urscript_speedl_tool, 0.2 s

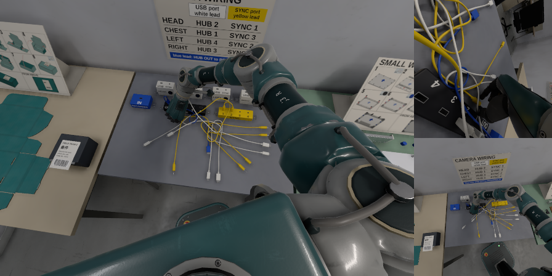R -148 723 442, -42 86 29, -16 25 -96, 7, tips 13 31 124, 15 62 125, 7 43 74, -10 40 66, -22 39 60. Base. Head -18 65. Camera 741, 0 91 41, 100 0 0

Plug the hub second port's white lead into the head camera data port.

speedl(in_tool([0.000, -0.002, 0.002, 0.00, 0.00, 0.00]), a=5)
rq_move(236)
set_thumb([0.007, 0.011, -0.002])
set_index([0.003, -0.013, -0.002])
set_middle([0.000, 0.000, 0.000])
set_ring([0.000, 0.000, 0.000])
set_little([0.000, 0.000, 0.000])
set_base([0.000, 0.000, 0.00])
set_head([0.00, 0.00])
